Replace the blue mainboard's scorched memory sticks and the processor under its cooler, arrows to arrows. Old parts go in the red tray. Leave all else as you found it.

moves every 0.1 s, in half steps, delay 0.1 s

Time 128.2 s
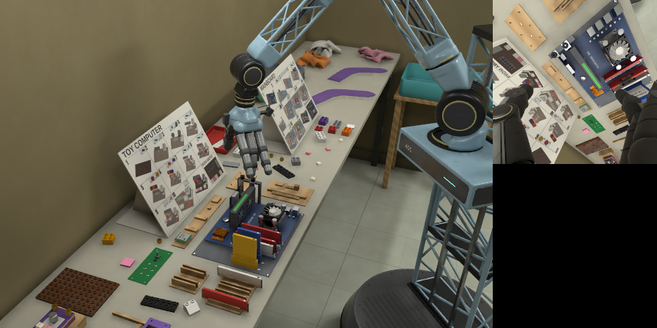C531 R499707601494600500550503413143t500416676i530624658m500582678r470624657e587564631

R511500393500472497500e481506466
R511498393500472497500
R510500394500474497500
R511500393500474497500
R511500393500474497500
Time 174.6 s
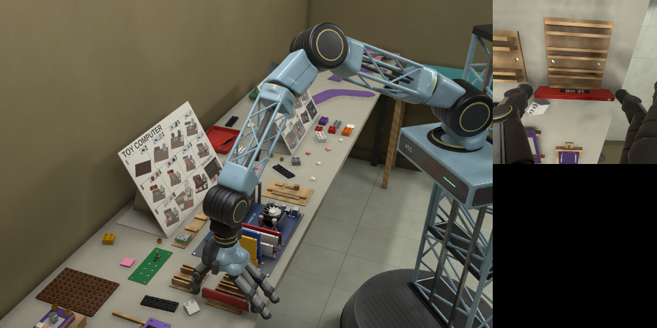C531 R490752503499600496592500461144t500415676i530624657m500582678r470625657e548612577

Rt500507500m500493500
Rt500510500m500490500
Rt500503500m500499500
Rt500502501i500498502m500495502r500497502
Rt500505502i500494505m500487503r500493506
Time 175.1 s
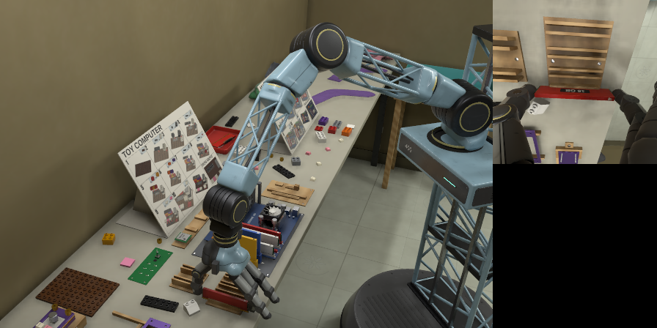C531 R490752503499600496592500461132t500422676i530624657m500577678r470624657e548612577

Rt500508502i500493506m500483502r500493506
Rt500509502i500492506m500486502r500492506
R499498502t500511501i500492506m500486501r500492506
R499494502i500492506r500492506
R500488500i500492505m500485501r500492505
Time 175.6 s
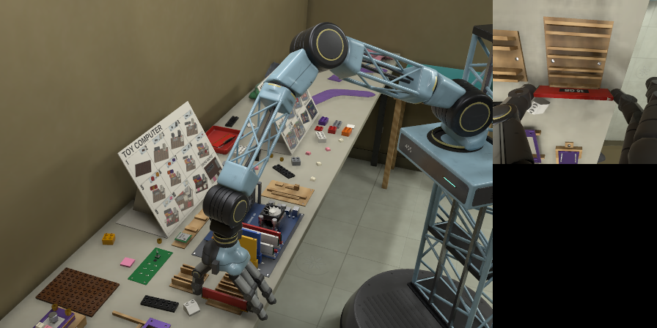C531 R490751503499600496592500461128t500422676i530614665m500574679r470613666e548612577

R500480500t500510502i500492505r500492505
R500476500i500492505m500484502r500492505
R502470504i500492505r500492505
R509458524i500491504r500494503
R517444548
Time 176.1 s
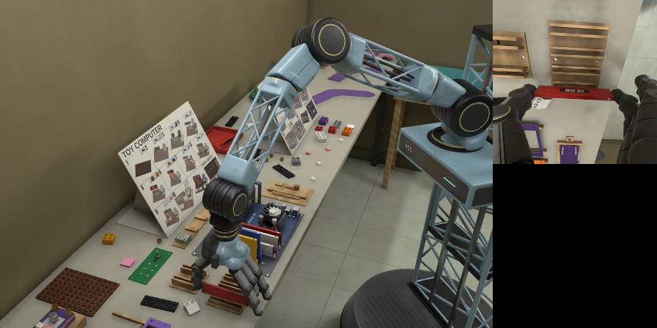C531 R490745504498600496592500461128t500422676i530601673m500574678r470601674e550606580

R522432564501500498500i500495502
R525428569r500497501
R525428574e533434563
R527434578502500497500e535440564
R529452584e535446559
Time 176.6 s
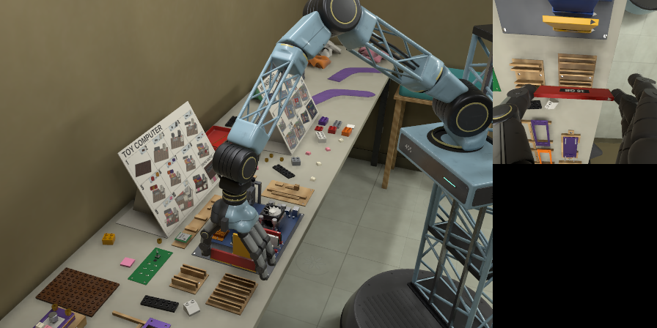C531 R495729519498600497592500461128t500422676i530595676m500574679r470596676e557591592

R531472591504500498500e535454557
R534488598
R534496598
R534500598502502497500
R533508595
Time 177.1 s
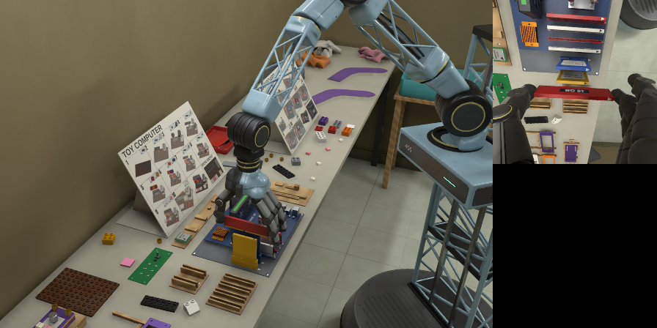C531 R505722547499600499592500461128t500422676i530595676m500574679r470596676e569576611

R526538575
R518568549
R507582520503498500500
R504580505
R500566500
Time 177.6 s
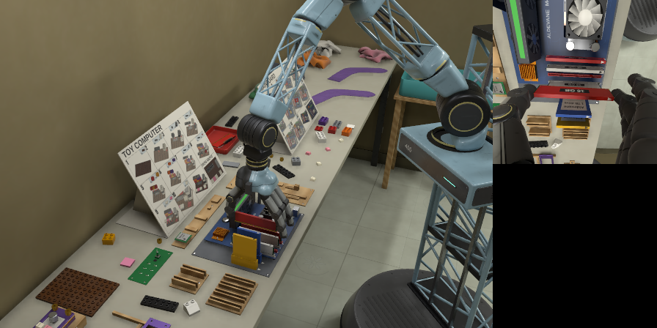C531 R510737561500600500592500462128t500422676i530595676m500574679r470596676e564582613

R500548500
R502526501
hold
hold
hold
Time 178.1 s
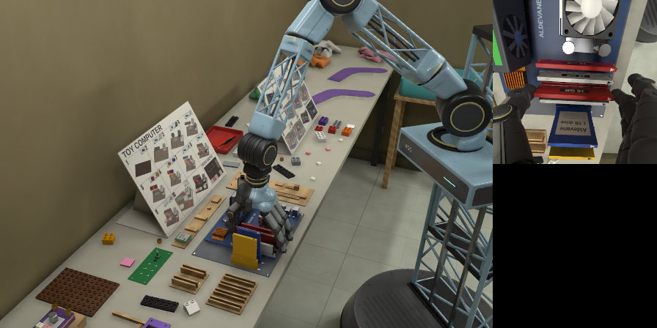C531 R510745561500600501592500461128t500422676i530595676m500574679r470596676e561585612

R501506498
R501512498497500500500
R501510498
hold
hold
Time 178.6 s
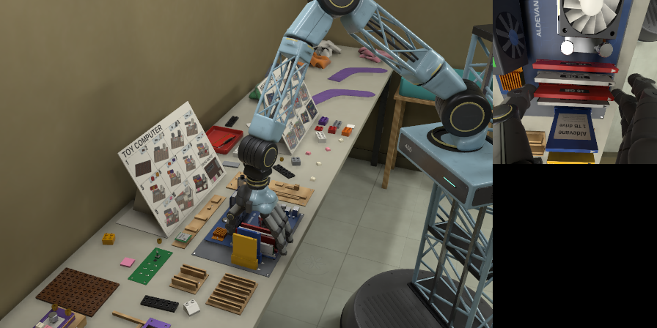C531 R510747561500600499592500461128t500422676i530595676m500574679r470596676e560587612

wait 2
R500500500
R500504500
R499506502
R500506500
R500504500
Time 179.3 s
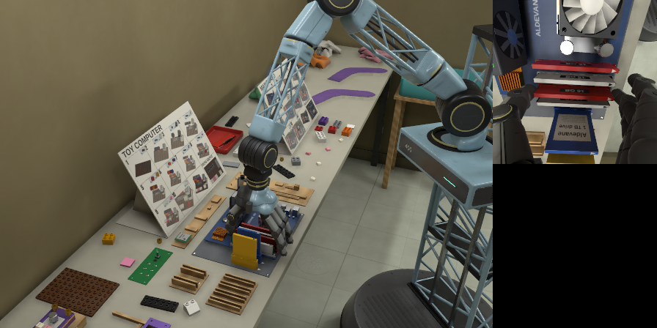C531 R510748561500600499592500461128t500422676i530595676m500574679r470596676e560587612

R500504500
R500504500
hold
hold
hold
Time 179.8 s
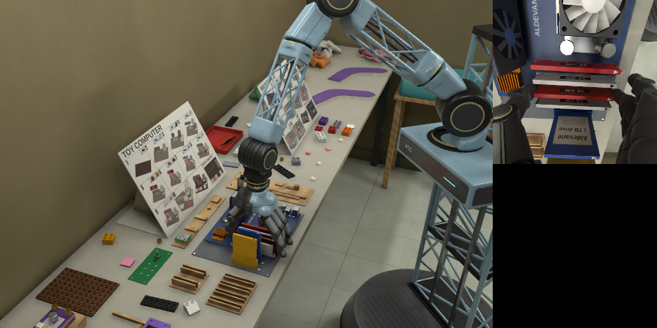C531 R510749561500600499592500461128t500422676i530595676m500574679r470596676e559588611

Rt500505501m500492501
R500498500t500499500m500500501
Rm500501500
R500500500
R500500500t500499500m500501500
R500496500
R500484500t500497501m500502500
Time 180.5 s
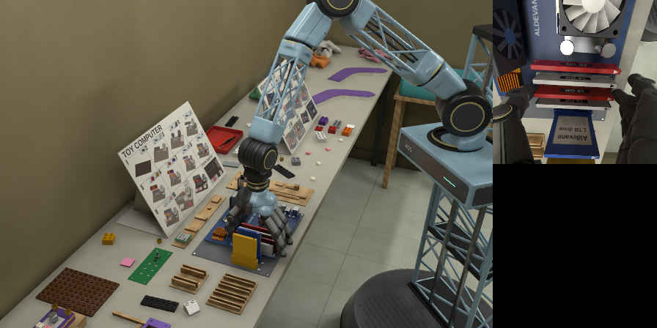C531 R510749561500600499592500461133t500420676i530595676m500576678r470596676e559587611

R500472500i500507497m500503500r500507497
R500466500t500497500i500516491m500505500r500516491
R500470500i500517490r500519489
R500484500t500499499i500516490r500516489
Ri500512491r500513490
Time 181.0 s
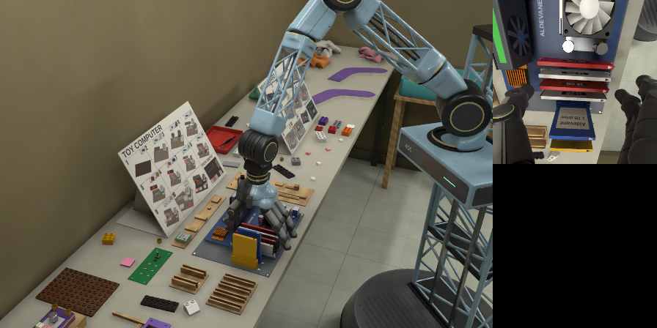C531 R510743561500600499592500461141t500417677i530608669m500582678r470610668e563584613

Ri500511492r500509493
Rt500499500i500508494r500506495
R500498500t500501500m500499500r500503497
R500494503500500497500t500504500i500501499m500496500
R499490504t500508500m500492500
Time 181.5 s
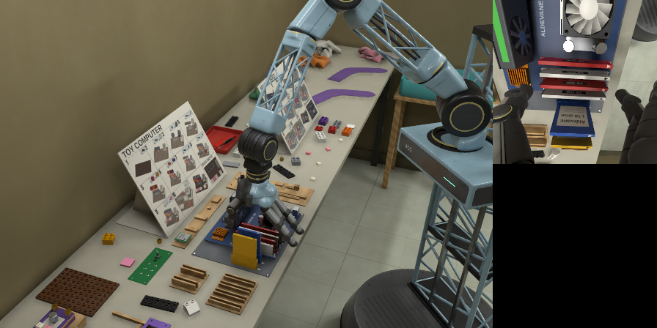C531 R510742561500600499592500462142t500417676i530624657m500581678r470624658e563583614

R499494504500502497500t500510500m500490500
R500500500t500509500m500490500
Rt500507500m500490500
R500502500t500505500m500489500
R500502500t500506500m500489500
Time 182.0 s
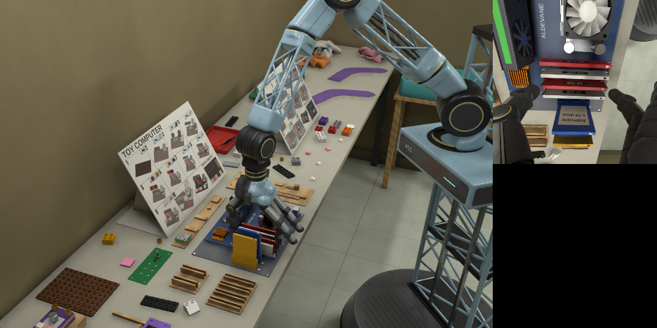C531 R510741562502600499592498461116t500428676i530624657m500568678r470625657e563584615

R500504500t500507500m500489500
R500504500t500508500m500489500
Rt500508500m500496500
R500504500t500509500m500496500
Rt500509499m500496499
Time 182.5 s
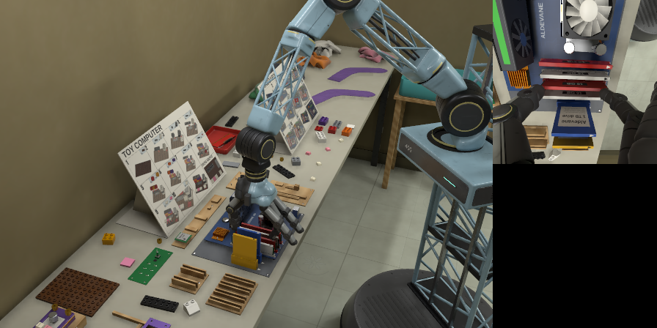C531 R510742562502600499592498461091t500438677i530624657m500552678r470625657e562584614

R500506500t500509499
R502508501t500499500m500497500r500500501
R502512501t500503500i500496503m500491500r500496504
R502520501t500507500i500493506m500485499r500493506
R500528500t500509499i500492506m500484498r500493506
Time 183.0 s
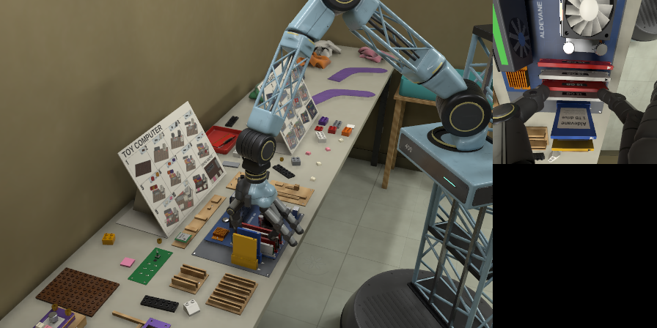C531 R510743561501600499592498461080t500445676i530623658m500548678r470624658e562585614

R502536501t500510500i500492506r500492506
R502540501t500508500i500492506m500494500r500492506
R502542501t500506500i500492505m500497501r500492506
Rt500504501i500492505m500498502r500492505
R503544500t500503501i500493504m500499502r500495503
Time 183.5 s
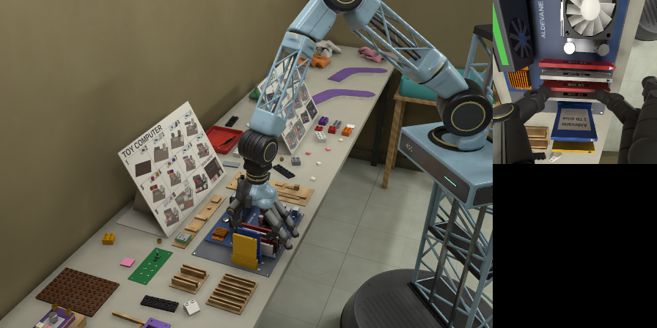C531 R510743562499600500592501460073t500447675i530609668m500544675r470611668e562584612

Rt500502501i500498501m500500503r500499500
Ri500503498m500501503r500503498
Rt500501501i500507496m500502503r500505496
Ri500508495r500507496
R503542500i500507496r500506496
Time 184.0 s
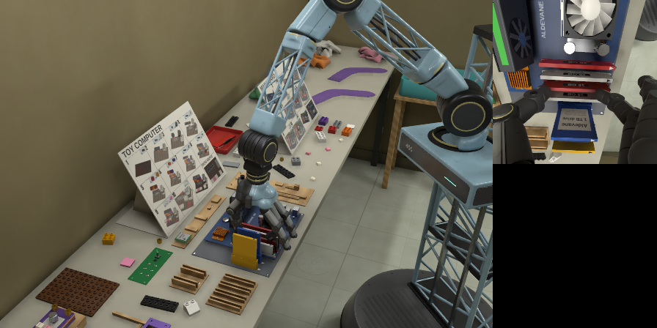C531 R510743562499600500592501460074t500447674i530610668m500544675r470610668e562585612

R503538500t500500501i500506495m500504503r500505496
R503530500i500508494m500506503r500505496
R503518500t500499501i500509493m500507503r500507494
R503504500m500508503
R503488500t500499502m500510503r500507494
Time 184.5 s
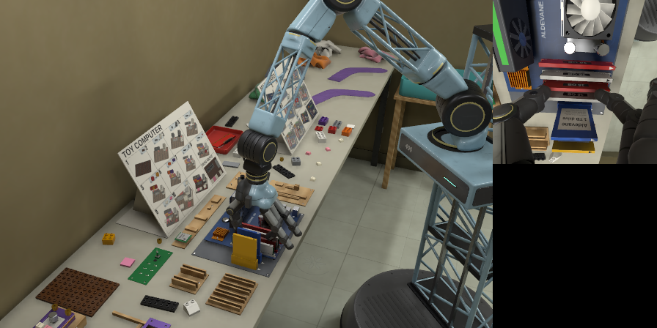C531 R510743562500600500592500461073t500447675i530623658m500544676r470618663e562584613

R503476500i500502498m500510502r500506495
R500472500m500503500
R502476507m500499500
R516480532i500503497
R533480563
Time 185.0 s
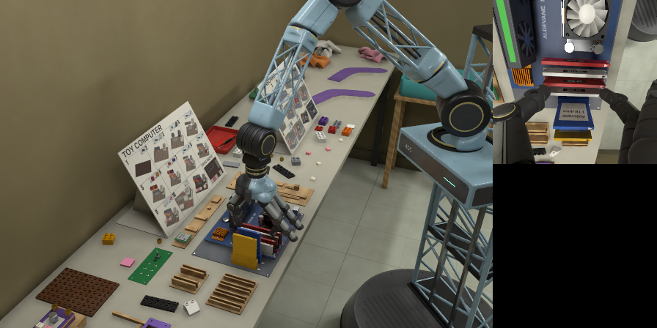C531 R511737563501600499592498461084t500446676i530623659m500553678r470625657e566580617

R541478581502500501500t500500499
R545480587502500501500
R544482581
R537484571500500500500
R521498541
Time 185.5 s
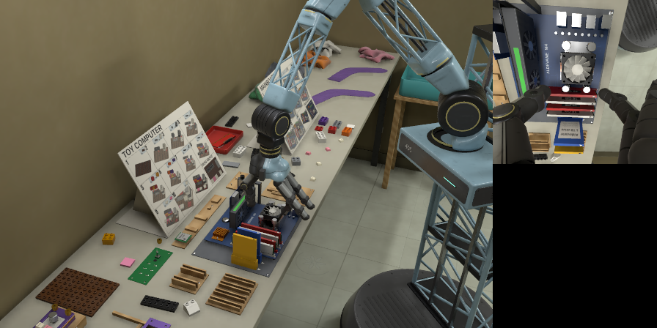C531 R522732584500600500592500461083t500446676i530622659m500552679r470625657e579570628

R506512512
hold
R498504499
R502500501
hold
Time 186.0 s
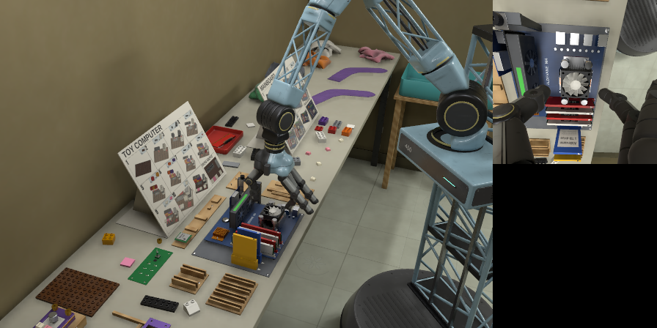C531 R524733587500600500592500461083t500446676i530622659m500552679r470625657e578571628

R500504500t500502500i500502498m500499499
R500518500t500505500m500495499
R500532500t500505500
R500538497t500501500m500499500
R501534498t500504500i500502498m500494500r500499501
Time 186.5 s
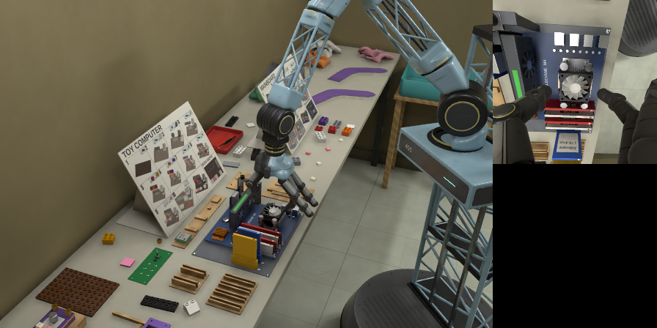C531 R524737587501600500592499461076t500449676i530621660m500548678r470625657e576573628

R502522501t500501500i500503497m500499500r500499500
Rt500502500m500497500
Ri500505496m500500501r500502498
hold
Rt500502500i500503497m500498500r500504496
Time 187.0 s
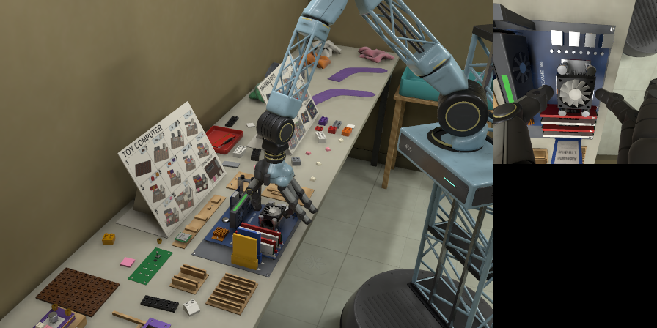C531 R524742587500600500592500461071t500452676i530623659m500546678r470621660e573575627

Rt500505500m500495499r500503497
hold
Rt500505500m500495500
Rt500505500m500496500
Rt500505500m500496500
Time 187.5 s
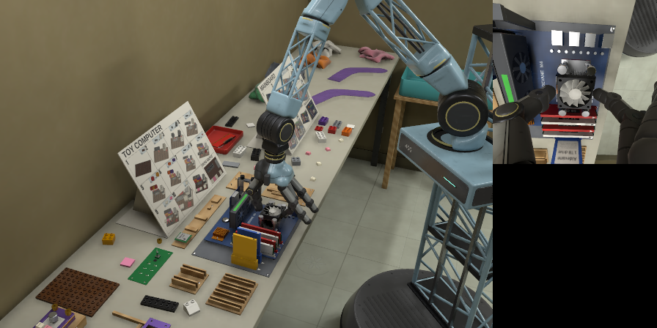C531 R524742587500600500592500461061t500457676i530624657m500540678r470621660e573575627

Rt500505500m500501500
Rt500501500m500499500
Rt500512498i500497503m500480496r500502498
Rt500525493i500493506m500460487r500499501
Rt500534488i500493506m500449478r500495504
R500498500i500492506r500493505
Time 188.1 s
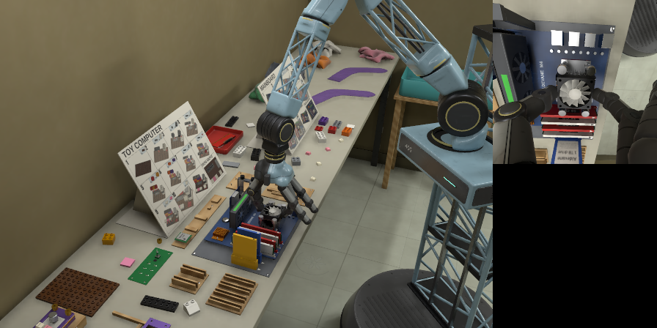C531 R524742587500600500592500461054t500461676i530620661m500538678r470619662e573575627

Rt500535487i500492506m500449477r500492506
Rt500535488i500492506r500492505
R500498500i500492505m500448477r500492505
Ri500492505r500494504
Ri500493504r500493504
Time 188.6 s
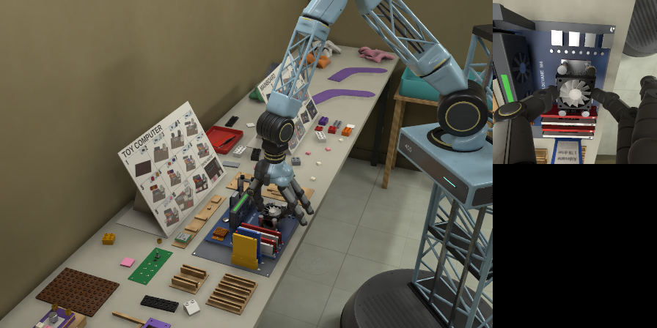C531 R524742587501600500592499461053t500462675i530608670m500538678r470607671e573575627

Ri500493504
hold
R500496500i500495502r500497501
R500492500
R500488500i500497501r500497501
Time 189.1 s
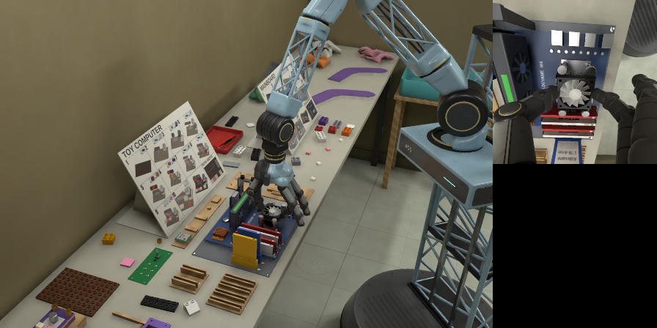C531 R524742587501600500592499461053t500462675i530598675m500538678r470599674e573575627

R500486500t500534488i500497501r500496502
R500488500
R500488500
R501492498
hold
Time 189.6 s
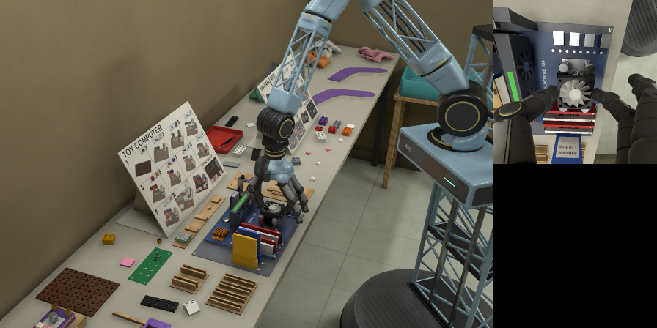C531 R524738587500600500592500461053t500462675i530595676m500538678r470595676e575573627

R500500500
hold
Rt500532489i500499501m500451479r500499500
R500492500t500527492m500459485
R495482496t500522494m500465489
R477466478t500519495m500469491
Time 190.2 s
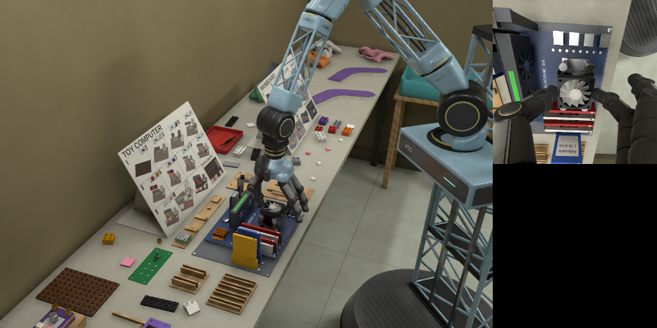C531 R524737587500600500592500461053t500462675i530595677m500538678r470594677e576572628

R453454452t500517496m500472492
R437448435t500516497m500474493
R430450430t500515497m500476494
R425462423t500514497m500477494
R422476421m500478495
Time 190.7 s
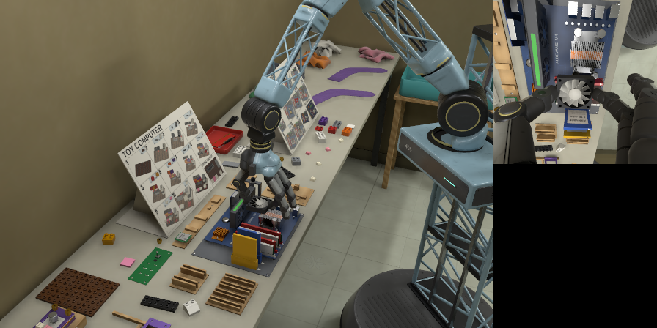C531 R509724573501600500592499461054t500461676i530594677m500538678r470594677e572575622

R421488418t500514497m500479495
R421496418t500513497
R421502418
R420510420
R423524422m500480495
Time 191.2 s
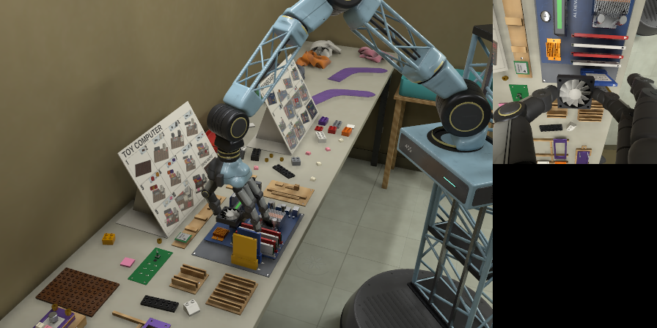C531 R488722551501600500592499461054t500461676i530594677m500538678r470594677e558589609

R427538425
R430556430e448586446
R437570437e451592448
R445572446e460588450
R455564453
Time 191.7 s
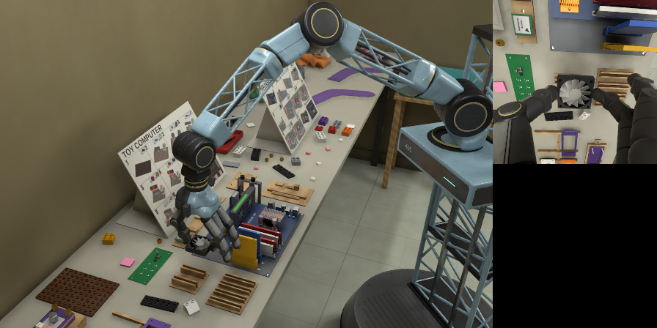C531 R469736532502600500592498461054t500461676i530594677m500538678r470594677e545612594

R475548474
R492534494
R500516503
hold
R500500500
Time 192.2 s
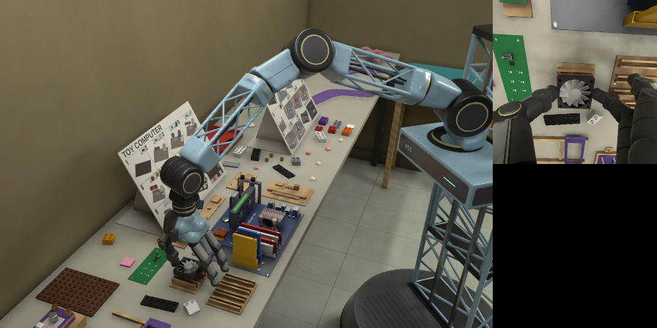C531 R464745527501600500592499461054t500461676i530594677m500538678r470594677e542620590

hold
hold
R502504501
R502508501
R502512501
R500512500
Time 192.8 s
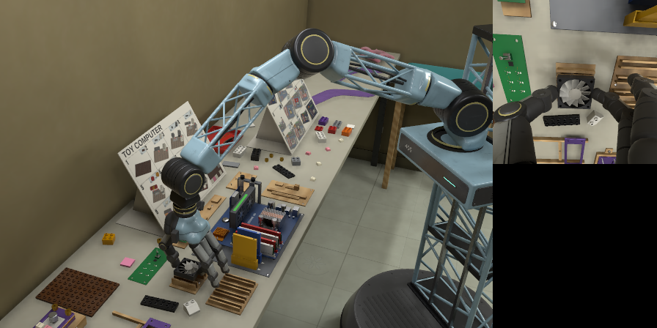C531 R464747527501600500592499461054t500461676i530594677m500538678r470594677e542620590

R500510500
R500506500
R500506500
R500506500
R500506500
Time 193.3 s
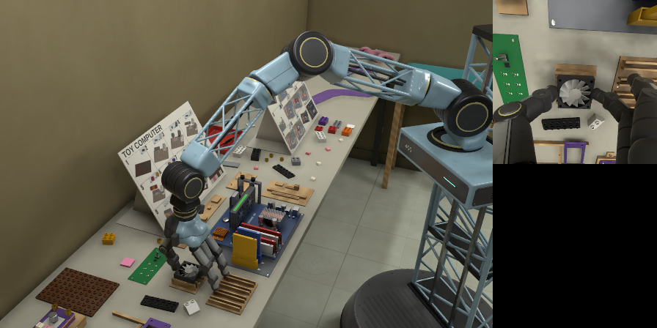C531 R464749527501600500592499461054t500461676i530594677m500538678r470594677e542622590

R500500500
hold
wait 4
Rt500507499m500488498
R502498501t500501500m500498500
Rt500499500m500501500
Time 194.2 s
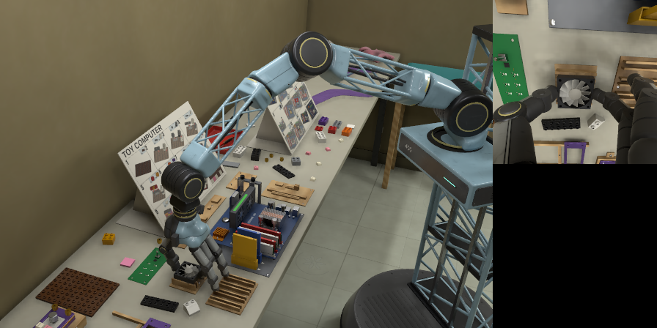C531 R464749527501600500592499461055t500460676i530594677m500538678r470594677e542622590

R500500500
Rt500499500
R500496500m500501500
R500484500t500496500m500504500
R500472500t500492500i500514493m500508500r500514493
R500466500t500493500i500517491m500506500r500517491
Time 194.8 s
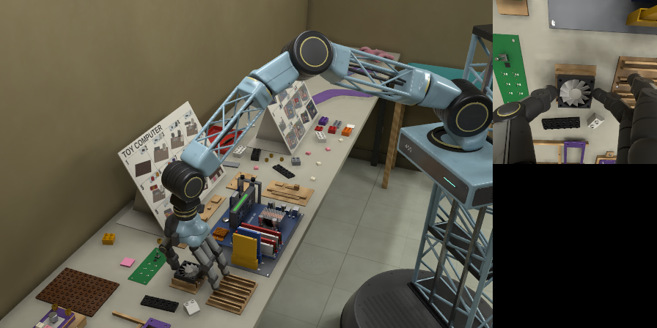C531 R464747527501600500592499461062t500457676i530595676m500542678r470594676e542620590

R500470500i500517490m500503500r500517490
R500484500i500514490r500516489
Ri500512491r500514490
Ri500510492r500510492
hold
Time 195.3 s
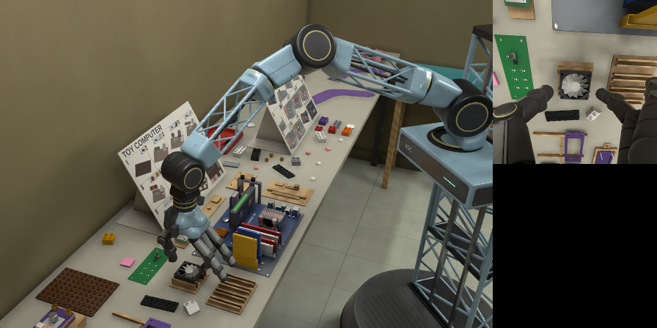C531 R464742527501600500592499461072t500451676i530620661m500547678r470622659e543617591

R500496503t500502500i500503497m500498500r500502498
R512486517500506500500t500505500m500495500
R526474532498512499500t500509500m500491500
R543460553498518499500t500511500m500490500
R554452568500522497500t500512500m500489500
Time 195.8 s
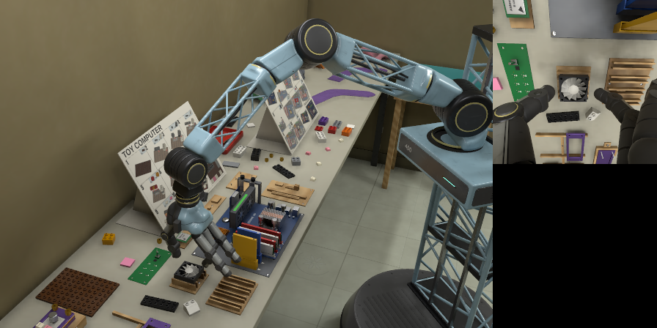C531 R467739530501600499590499457064t500455676i530621660m500542678r470622659e545612594

R561454576500526497500t500512500m500489500
R563462580498528496500t500512500m500488500
R566474582498528496500t500508500m500493500
R566482585498528496500t500504499i500503497m500494498r500502498
R567492583498528496500t500501500i500504497m500499500
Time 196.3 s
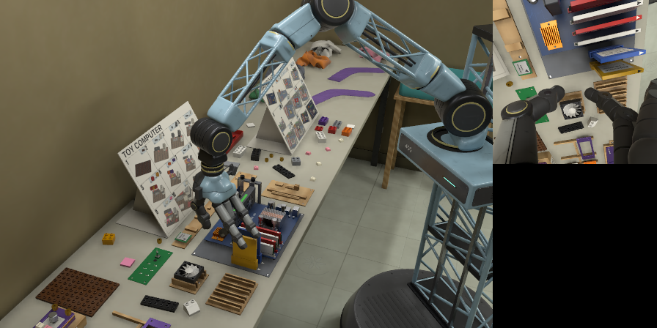C531 R485729553501600497576497435030t500472676i530621660m500525678r470622659e559588610

R566498585498528496500t500504500m500496500
R568500586498528496500t500503499i500503497m500497499
R569502585498528496500t500508498i500497502m500489497r500499500
R567508583498528496500t500502500i500501499m500499500r500503497
R565514584498528496500t500501500i500501499m500499500
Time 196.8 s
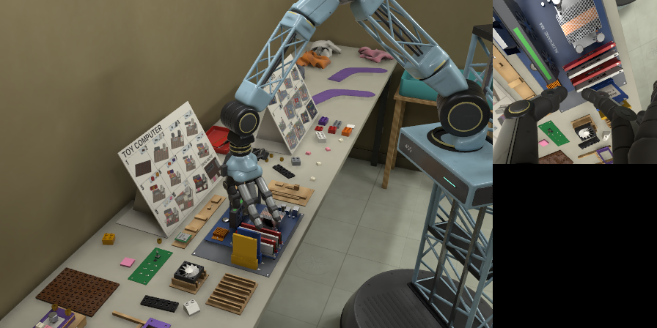C531 R504728575502600495555494417017t500478675i530622659m500518676r470619662e572575622

R566522582498528496500t500505499i500496504m500493498r500502498
R565528579500528497500t500500501i500501499m500501501r500505495
R559532572500526497500t500504499i500498502m500495499r500503497
R549528562498520499500t500497501i500502498m500506502r500509492
R529520537498512499500i500504496
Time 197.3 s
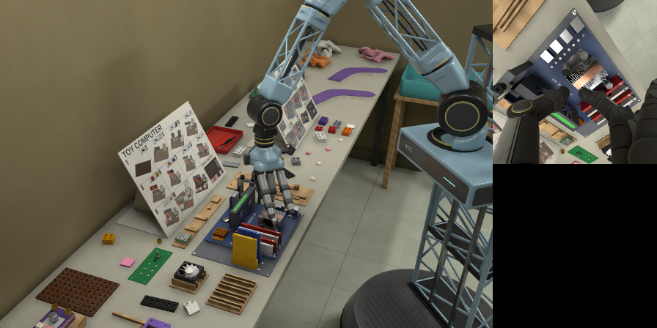C531 R520735596503600492533492406012t500480675i530621661m500515676r470618663e578571631

R510510513r500505496
Ri500505496r500503497
R498502499r500501499
Ri500503497
hold
